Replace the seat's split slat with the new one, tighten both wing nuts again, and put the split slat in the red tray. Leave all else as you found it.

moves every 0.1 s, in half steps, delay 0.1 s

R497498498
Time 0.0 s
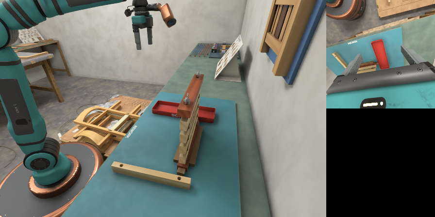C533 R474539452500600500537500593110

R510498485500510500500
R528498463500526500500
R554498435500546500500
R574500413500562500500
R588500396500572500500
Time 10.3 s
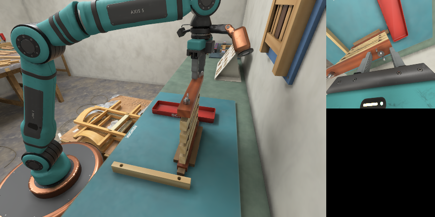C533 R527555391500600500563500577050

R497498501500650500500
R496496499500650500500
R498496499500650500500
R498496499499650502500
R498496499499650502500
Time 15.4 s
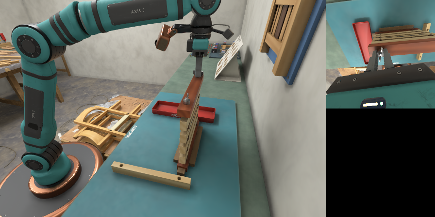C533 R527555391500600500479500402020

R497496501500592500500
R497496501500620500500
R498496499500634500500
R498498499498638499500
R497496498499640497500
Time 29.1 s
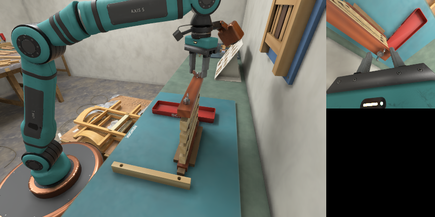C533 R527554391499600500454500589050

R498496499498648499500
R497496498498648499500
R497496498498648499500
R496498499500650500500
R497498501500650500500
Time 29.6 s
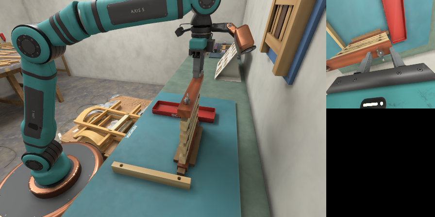C533 R527554391500600500552500585050

R497498501500648500500
R498496499500648500500
R498496499500648500500
R497496498500650500500
R497498498499650502500
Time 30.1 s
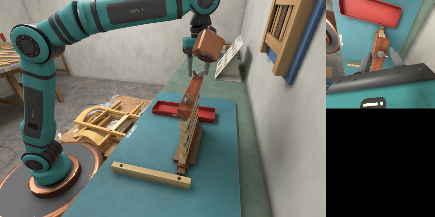C533 R527554391501600500599499489050

R497498498501648503500
R498498499502648501500
R498498499500642500500
R497496501500608500500
R496496499500570500460
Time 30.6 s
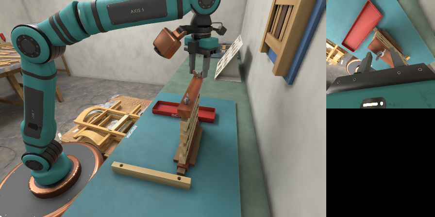C533 R527554391500600499544499410050

R497496498502534501460
R497498498502508501460
R498498499500462500470
R498498499500414500500
R498498499500378500500
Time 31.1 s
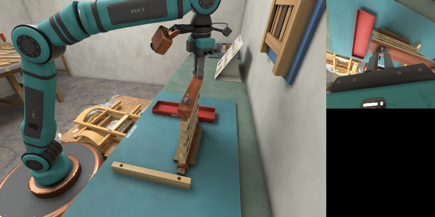C533 R527554391500600500528500404016

R498498499500362500500
R497498501501358498500
R497498501501356498500
R497498501500356500500
R497498501500356500500
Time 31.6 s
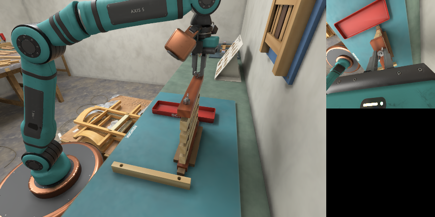C533 R527554391500600500592500461016

R497498501500356500500
R497498501500356500500
R496498499500354500500
R496498499500354500500
R496498499500356500500
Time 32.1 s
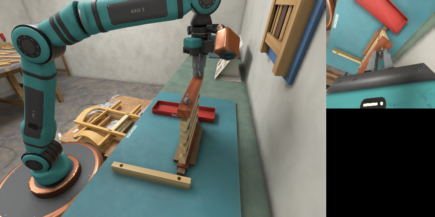C533 R527554391500600500577500564016

R496498499500356500500
R496498499500356500500
R496498499502356501500
R497498498502356501500
R497498498502356501500
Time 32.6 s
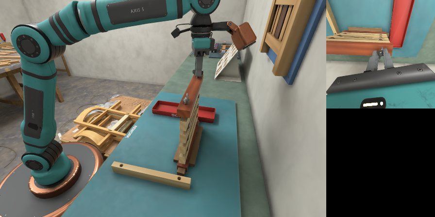C533 R527554391500600500488500599016

R497498498502356501500
R497498498502356501500
R497498498502356501500
R497498498502356501500
R497498498500356500500
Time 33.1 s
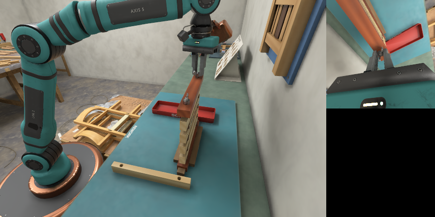C533 R527554391500600500410500544016

R497498498500354500500
R497498498500354500500
R497498498500362500500
R497498498500400500500
R497498498499444502500
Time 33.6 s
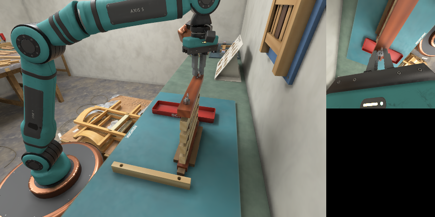C533 R527554391500600500413501450016

R497498498499478502500
hold
hold
hold
R498490499
R498482499
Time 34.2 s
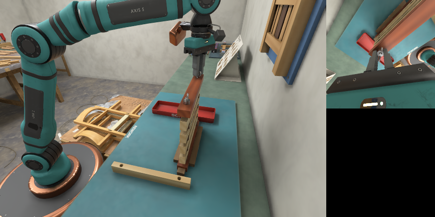C533 R527554391500600500423500437016

R498470499
R496462502500502500500
R487460523500516500500
R475466551500534500500
R461484582500554500500
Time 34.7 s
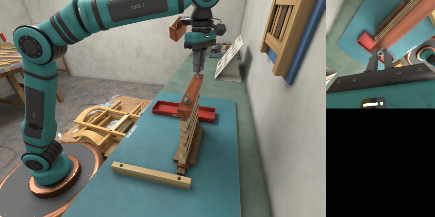C533 R527549392499600500420499440016

R452506605501570498500
R449536613501578498500
R449560613501582498500
R452580605501584498500
R455594598501584498500
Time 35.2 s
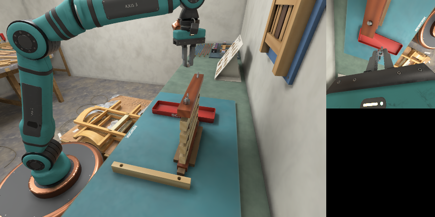C533 R519552411500600500402500479016

R457600592501584498500
R459606588501584498500
R458606585503584499500
R460608584502584501500
R461608585502584501500
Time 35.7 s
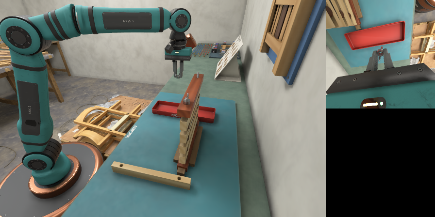C533 R511572429500600500407500536016

R461606585500584500500
R460606587501584498500
R460606587501584498500
R460608584501584498500
R462606580500582500500
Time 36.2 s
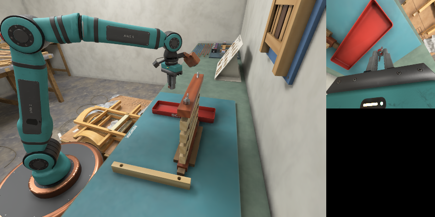C533 R503597448500600500447500585016

R469602566500574500500
R478594546500560500500
R487576525500540500500
R493556510
R495530504
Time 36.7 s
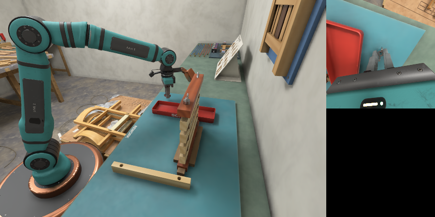C533 R499616459500600500487500599016

hold
R497502501
hold
hold
R498498499500500500519
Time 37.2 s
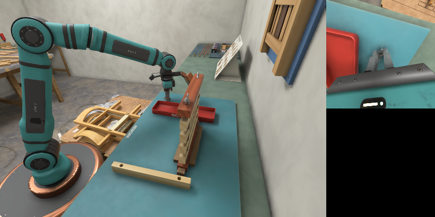C533 R499619459500600500489500599016

hold
hold
hold
R497478498
R497448498500502500500
R494412491501512498500
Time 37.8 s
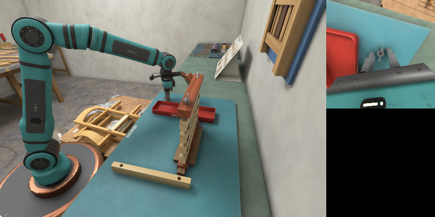C533 R499619459500600500489500599035

R488386479501530498500
R479372464500544500500
R475368451500554500500
R473368440500556500500
R476370433500558500500
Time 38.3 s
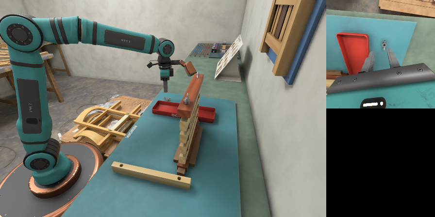C533 R496596454500600500513500599035

R477374424500558500500
R484382414499558502500
R489390403499556502500
R496400393499556502500
R502412385500556500500
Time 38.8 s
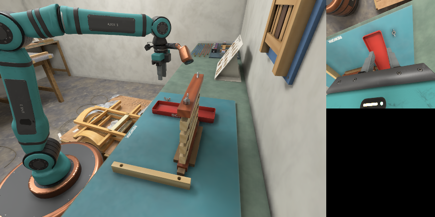C533 R493574440500600500547500588035

R508424375500558500500
R514438369498558499517
R521450364497558501500
R523458361497556501500
R526464360499556502500
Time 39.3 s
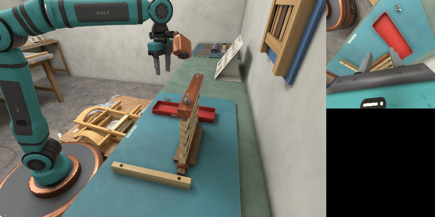C533 R495559413500600500580500560052

R528466359500556500500
R528468359500558500500
R530468358498558499500
R527468358497558501500
R528470359497556501500
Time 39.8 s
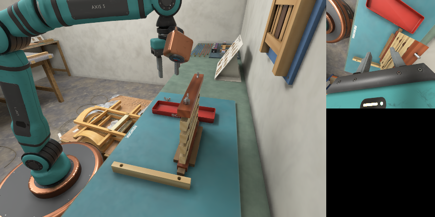C533 R500553388500600501596500528052

R528470359500556500500
R528470364500556500500
R527472368500554500500
R523474382497548501500
R519478399497540501500
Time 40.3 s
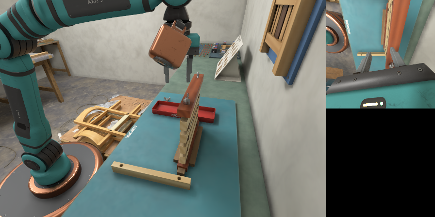C533 R507547359500600501599500486052

R514480420498532499500
R511484442500524500500
R507488461500516500500
R503492478
R501496488
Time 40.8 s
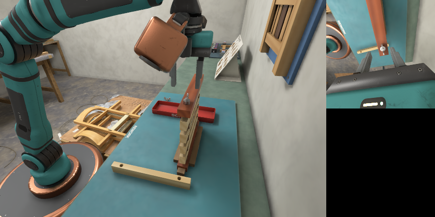C533 R510544345500600500595500468052

R499498494500502500500
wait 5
R497496501
hold
hold
hold
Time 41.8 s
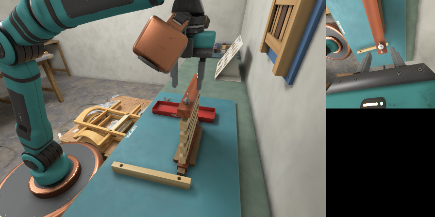C533 R510544344500600500594500466052

R500524500
R500550500498500499500
R500564500
R499560502
R497540501
hold
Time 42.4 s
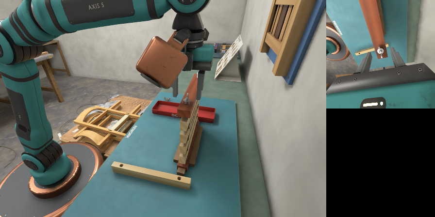C533 R510553344500600500594500466052

R498506499
hold
R498498499500500500460
R497498501500500500460
R497498501500500500460
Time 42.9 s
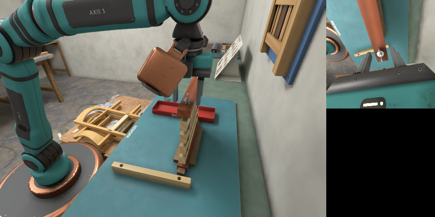C533 R510555344500600500594500466044

R497498501500500500477
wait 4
R499498502
hold
hold
R499498502500454500500
R499498502500408500500
R499498502500368500500
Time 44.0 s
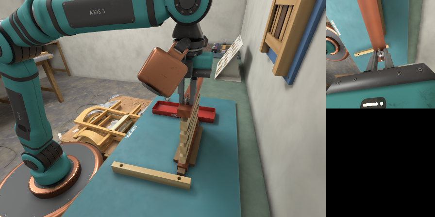C533 R510556344500600500595500469017

R499498502500354500500
R499498502500350500500
R498498503500348500500
R496498502500348500500
R496498502500348500500
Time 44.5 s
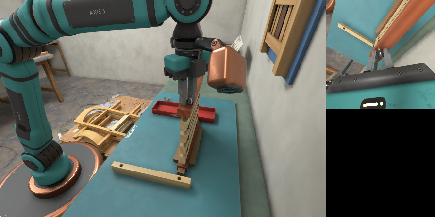C533 R510555344500600500580500560017

R499498502500348500500
R499498502502348501500
R499498502502348501500
R497498501500348500500
R497498501500348500500
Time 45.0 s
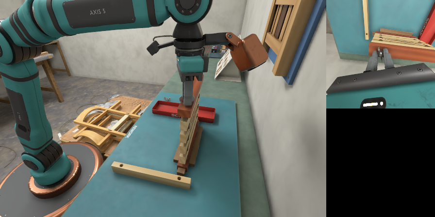C533 R510555344500600500478500598017

R497498501500348500500
R497498501500348500500
R497498501500348500500
R497498501500348500500
R499498502500348500500
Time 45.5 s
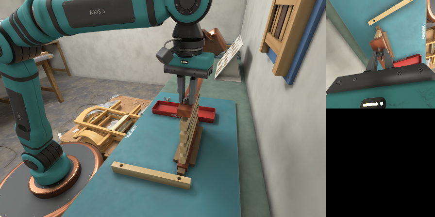C533 R510555344500600500408500540017

R500498500500348500500
R500498500500348500500
R498498499500348500500
R497498501500356500500
R497498501500396500500
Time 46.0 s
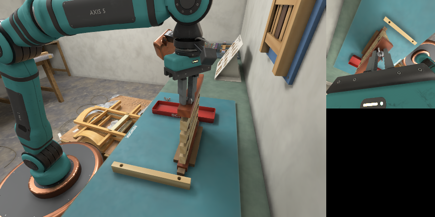C533 R510555344500600500420500440017

R499498502500440500500
hold
hold
hold
hold
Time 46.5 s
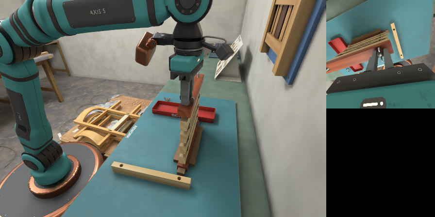C533 R510555344500600500455500411017

R497498501500504500533
R497498501500516500500
R497498501500556500500
R497498501500598500500
R498496499500630500500
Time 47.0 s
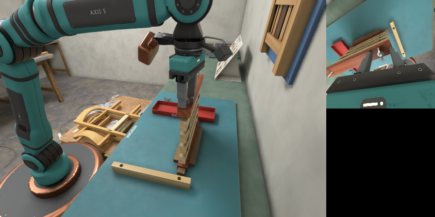C533 R510555344500600500442500418050

R498498499500644500500
R498498499500648500500
R497498501500650500500
R497496501500650500500
R497496501498650499500
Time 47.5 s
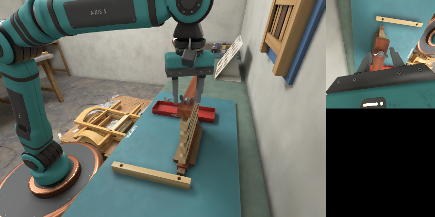C533 R510555344499600500401499513050

R497498501498650499500
R497498501498650499500
R497498501499650497500
R498496499499650497500
R497496501499650497500
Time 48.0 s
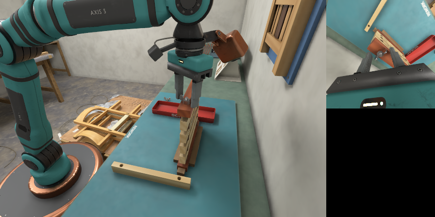C533 R510555344499600500451500587050

R499496502500650500500
R499498502500650500500
R499498502500650500500
R498498499500650500500
R497496501500650500500
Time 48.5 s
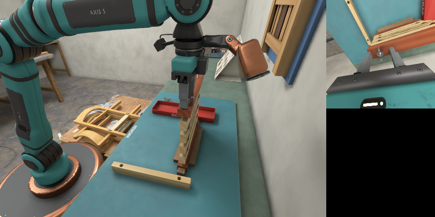C533 R511555344500600501550499586050

R498498499500650500500
R497498501499650502500
R497498501499650502500
R497498501499650502500
R497496501500650500500
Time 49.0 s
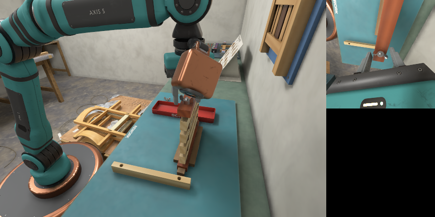C533 R510555344500600500600500491050

R498496499500652500500
R498496499500652500500
R498498499500650500500
R497498501502650501500
R497498501502644501500
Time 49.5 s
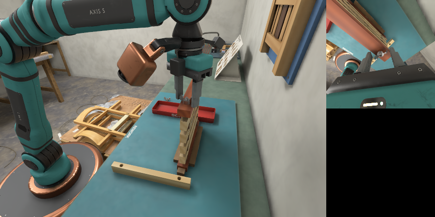C533 R510555344500600499551499414050

R497498501502610501500
R497498501500570500460
R497498501500534500460
R497496501500508500462
R497496501500462500500
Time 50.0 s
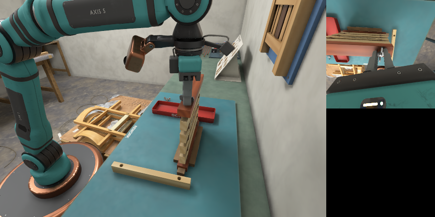C533 R510555344500600499493499400017

R498496499500416500500
R497496501500380500500
R498496499500364500500
R497496501500358500500
R497496501500358500500
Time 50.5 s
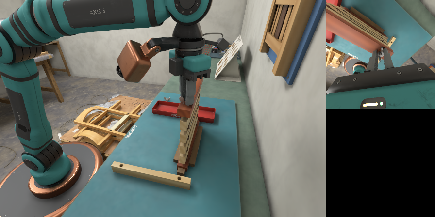C533 R510555344500600500553500415016

R497496501500356500500
R497496501500358500500
R497496501500356500500
R497496501500358500500
R497496501500358500500
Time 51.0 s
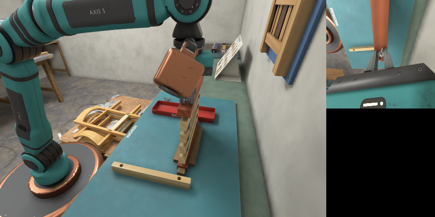C533 R510555344500600500600500497016

R497496501500358500500
R497496501500356500500
R497496501500356500500
R497496501500356500500
R497496501500358500500
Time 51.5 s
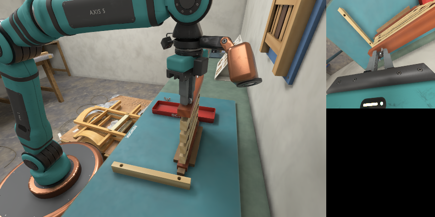C533 R510555344500600500550500587016

R498496499500358500500
R500496500500358500500
R500496500500358500500
R497496501500356500500
R497496501501356498500
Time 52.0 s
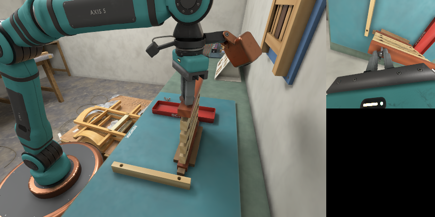C533 R510555344500600500465500594016

R497496501500356500500
R497496501500358500500
R499496502500358500500
R497496501500358500500
R499496502500358500500
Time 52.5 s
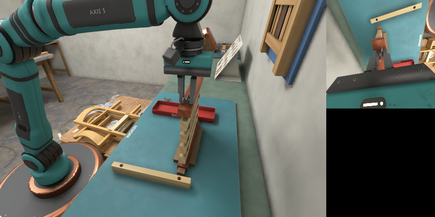C533 R510555344500600500401500512016

R497496501500356500500
R497496501500356500500
R497496501500356500500
R497496501500364500500
R500496500500402500500
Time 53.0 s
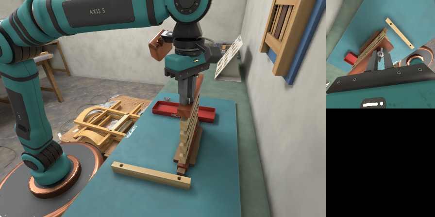C533 R510555344500600500435500424016

R500496500500444500500
hold
R497496501
R497496501500498500500
hold
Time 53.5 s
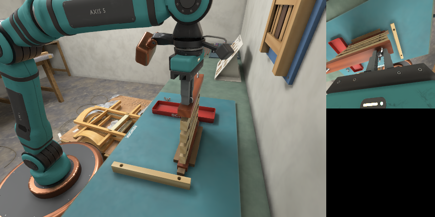C533 R510555344500600500455500411016

hold
hold
hold
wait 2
R497496501500504500534
R497496501500516500500
